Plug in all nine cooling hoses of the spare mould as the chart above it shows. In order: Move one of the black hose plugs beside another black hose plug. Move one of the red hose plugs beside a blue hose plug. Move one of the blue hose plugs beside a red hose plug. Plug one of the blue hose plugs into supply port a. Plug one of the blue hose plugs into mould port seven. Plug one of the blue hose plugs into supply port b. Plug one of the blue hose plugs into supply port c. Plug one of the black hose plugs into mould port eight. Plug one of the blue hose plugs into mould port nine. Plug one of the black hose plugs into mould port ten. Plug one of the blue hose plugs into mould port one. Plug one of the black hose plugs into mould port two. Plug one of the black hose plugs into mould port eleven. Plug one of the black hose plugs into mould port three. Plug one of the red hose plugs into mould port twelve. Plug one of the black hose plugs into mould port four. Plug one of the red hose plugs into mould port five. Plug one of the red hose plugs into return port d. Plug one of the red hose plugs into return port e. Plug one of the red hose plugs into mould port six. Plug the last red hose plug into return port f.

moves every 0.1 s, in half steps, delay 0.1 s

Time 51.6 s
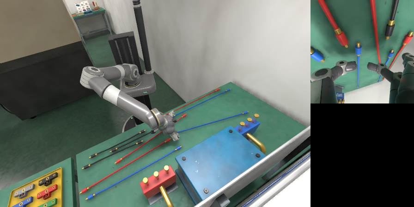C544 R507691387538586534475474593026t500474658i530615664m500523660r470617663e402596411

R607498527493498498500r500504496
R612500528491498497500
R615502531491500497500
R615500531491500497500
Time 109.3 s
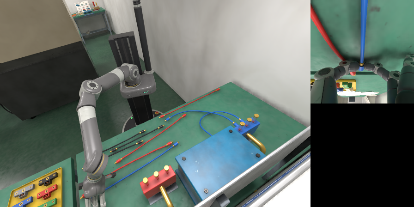C544 R391701298462589475547496412010t500480658i530622659m500514660r470609670e391615407

hold
Ri500487510m500471480r500496502
Rt500519488r500492504
hold
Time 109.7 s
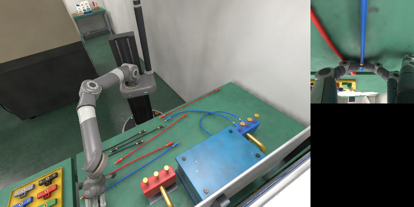C544 R391701298463589475547495412010t500481658i530620661m500514660r470607670e391615408

Rr500493504
R495508506r500493503
R495484506e517500493
R498458507509500508500
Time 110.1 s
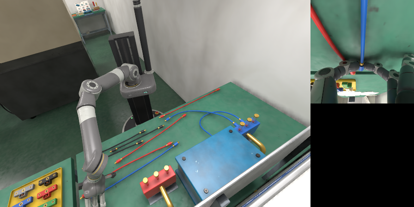C544 R391700298463589475547496412010t500481658i530618663m500514660r470596675e391614408

R503434510506498506500
R514412510504494505500t500518490m500473482
R521396512503492503500r500499500e509444522
R522388516501490502500e506440525
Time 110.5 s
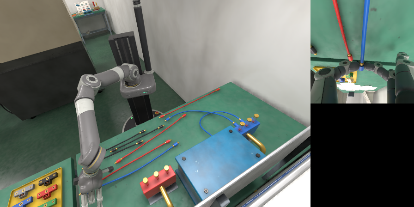C544 R393684301461589476550499414010t500481658i530605672m500514660r470594676e392607410

R522384518501490502500t500519488m500470479e507438529
R525380519501488502500r500501500e513438529
R524382517501488502500e517442528
R524382517500490500500e519448527
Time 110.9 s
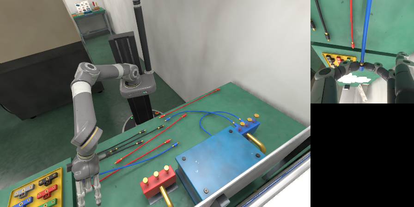C544 R398661304461588473557500418010t500481658i530605672m500514661r470594676e394593416

R524382517500490500500e523450526
R527382519501488502500e525454526
R532384521501486502500e526456528
R538388526498484501500e522456531
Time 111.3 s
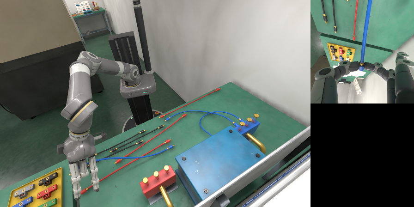C544 R403634308463588469564500423010t500481658i530605672m500514661r470594676e398581423

R548394533499480503500e518454538
R557400541499474503500e516452543
R564406543499472503500e513454548
R565410547499470503500e513458548
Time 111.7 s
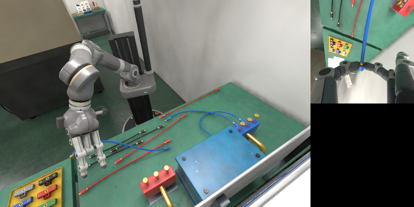C544 R416608316469587461578500437010t500481658i530605672m500514661r470594676e402571432

R568414548498468501500e511462549
R573418550498468501500e511466547
R573418550496466501500e512470544
R577430551496466499500e509474541
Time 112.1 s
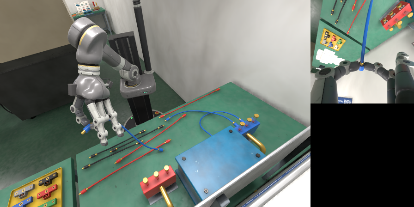C544 R432589327479585452591500459010t500481658i530605672m500514661r470594676e405562443

R588456554497468497500e501478537
R597486553498472492500e491484532
R600518550498476488500e480494523
R599540546500478485500
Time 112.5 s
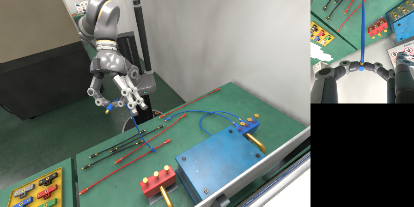C544 R450581337491584447598497479010t500481658i530605672m500514661r470594676e405557452

R595554541501480483500
R594562539503482482500
R594568537503484482500e470522478
R591570536503484482500e471526469
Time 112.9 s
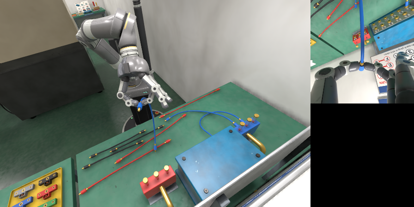C544 R475594348510584447599485496010t500481658i530605672m500514661r470594676e400558453

R589570535503484482500e476526465
R589570537503484482500e484528463
R591572536503484482500e489530459
R591572536503484484500e496530453
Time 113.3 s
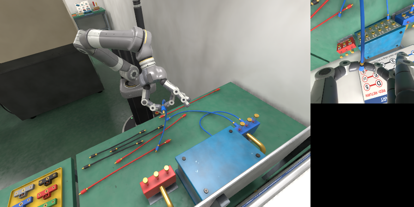C544 R495609357526583450596474507010t500481658i530605672m500514661r470594676e396563447

R591572536505484484500
R591574534505484484500
R591574534505484484500
R591574536505484484500e516540445
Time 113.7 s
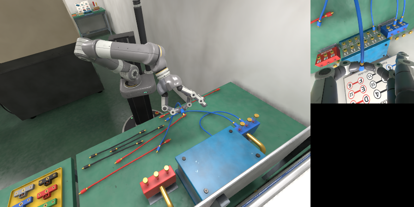C544 R516625365541581457591463517010t500481658i530605672m500514661r470594676e397568437

R591572536505484484500e522544443
R591572536507484483500e528546443
R591574536507484483500e534548443
R591574534507484483500e541550443
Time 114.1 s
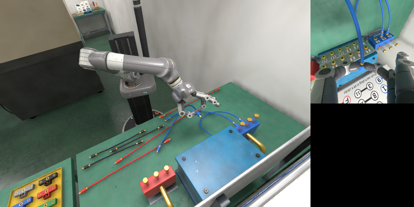C544 R537641373554577466584452525010t500481658i530605672m500514661r470594676e403577425

R591574536508484485500e545554444
R591574536508486485500e552560446
R593574536508486485500e555564449
R588574533506484486500e556568453
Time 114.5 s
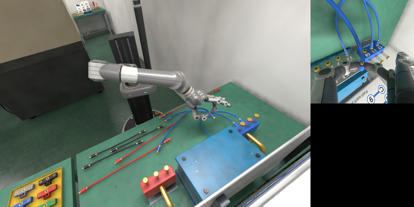C544 R555654381564573476576443531010t500481658i530605672m500514661r470594676e414588413

R579570525507486487500e552568458
R565568513507490489500e547566464
R549564497504494492500e540558473
R533558485501496496500
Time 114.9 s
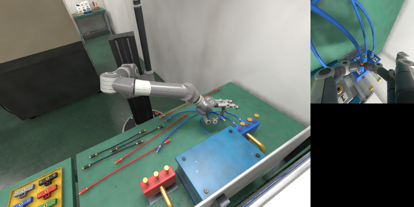C544 R574671386573567488567434535010t500481658i530605672m500514661r470594676e426602404

R521548481
R511534482
R505518490m500471480
Rt500515491i500502499m500476485r500497501
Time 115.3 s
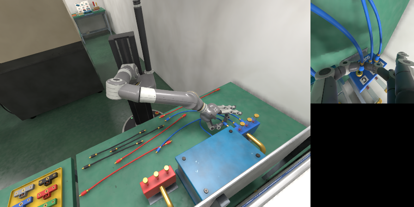C544 R578680383574566489565434536010t500481658i530605672m500514661r470594676e431610401

Rt500512493i500499500m500481488r500494502
Rt500509495i500500499m500484492r500496502
Ri500501499r500500501
R500500500i500497501r500503499
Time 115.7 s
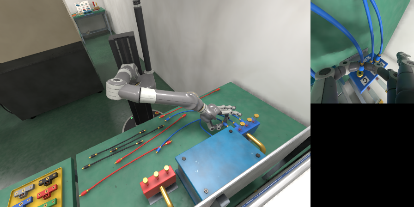C544 R578680383574566488565433536010t500481658i530604673m500514661r470590678e432611401

R500500494502500499500i500495503
R505498482
R507498475503502501500i500496502r500502499
R510502480
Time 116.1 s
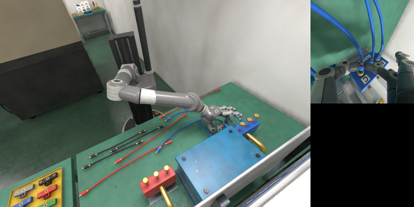C544 R579680380574566489565433535010t500481658i530600675m500514661r470593677e432612400

R512504486
R507502487
R501498491i500498500m500485491
R501498496
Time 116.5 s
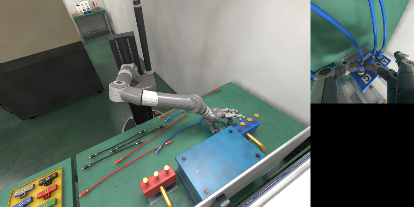C544 R581681377574567489566433535010t500481658i530598675m500514661r470594676e434614400

Rt500510494i500498501m500483490
Rt500512493m500480488
Rt500514492m500478486
R501500497t500516491i500499500m500475484
R504500492497500499500t500518489m500473481
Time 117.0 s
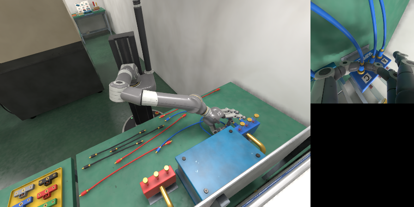C544 R581680377574567489566433534010t500481658i530595676m500514661r470594676e435614400

R507500489t500519488m500470479
R508500487497500499500
R508500485
R511500482
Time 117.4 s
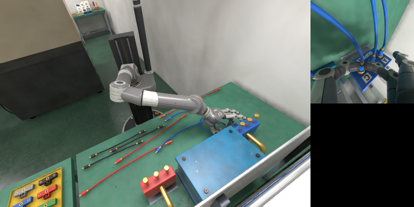C544 R582681376574566488566433535010t500481658i530595676m500514661r470594676e435615400

R512500479
R510500484
R508500485
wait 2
R504500492e499508498
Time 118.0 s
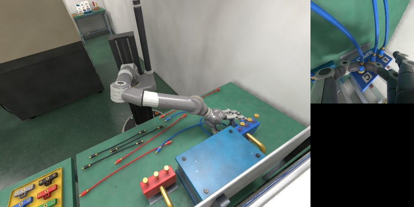C544 R582681374574566488566433535010t500481658i530595676m500514661r470594676e436616399

R500502500t500515491m500477485e496502499
R500502500t500505497m500491496e497504499
Rt500499500m500501500
Rt500498500m500502500
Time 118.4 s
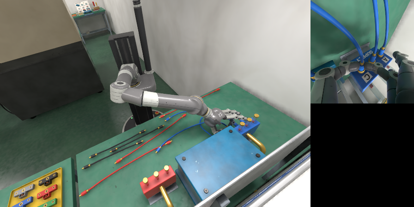C544 R582681375574566488565433536010t500481658i530595676m500514661r470594676e435616399

Rt500496500m500503500
Rt500495500m500503500
Rm500503500
Rt500499500m500503500
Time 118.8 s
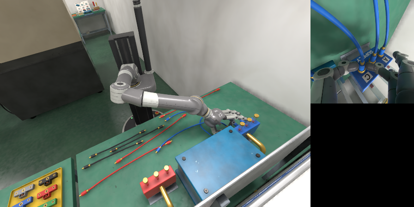C544 R582681374574566488565433536017t500477658i530595676m500517661r470594676e435616399

Ri500505497m500503500r500506497
Rt500501500i500516492m500501500r500516491
R496496501t500498500i500517491m500504499r500517491
R480482504i500520487m500503499r500516490
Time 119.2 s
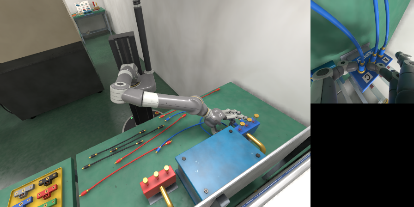C544 R582681374574566488565433536021t500476658i530605671m500521661r470604672e435616399

R460468506500502500500i500515489r500514491
R440462509499506503500i500511491r500512491
R428466510499508504500i500506495r500509493
R414472513498512507500i500503497e431440528
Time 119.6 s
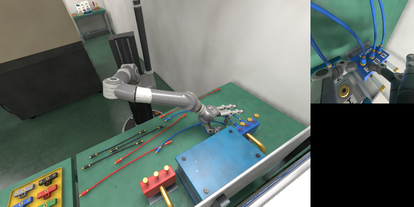C544 R572674376573567485567434534026t500474658i530622659m500523660r470621660e428609401

R401478512496518508500r500504497e429430539
R388480512497522509500r500502498e428422552
R383480514497522511500e427422561
R378480513498524513500e431426566
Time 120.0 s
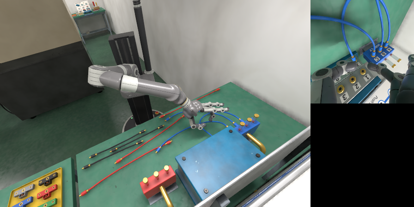C544 R549669378566570473575439525026t500474658i530624657m500523660r470624658e412594410

R377482510500526513500r500502498
R379482503500526513500
R377484497498526513500r500503497
R380488492500526515500e448458575
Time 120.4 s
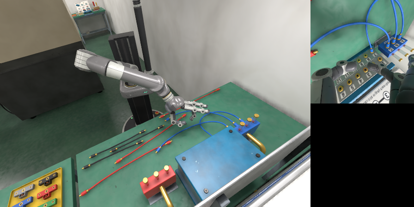C544 R521665379554574460583446511026t500474658i530624657m500523660r470622659e396579426

R380490486500526515500e455468569
R380490477500528515500e461470569
R380492471502530514500e470474564
R384494463503530516500e477480553
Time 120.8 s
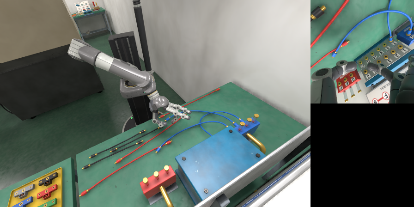C544 R494663375537579451589454493026t500474658i530624657m500523660r470622659e385570442

R386496458503528516500e485482545
R385498455504530513500e493484538
R386500452504530513500e499484530
R388504452505530515500e504488518
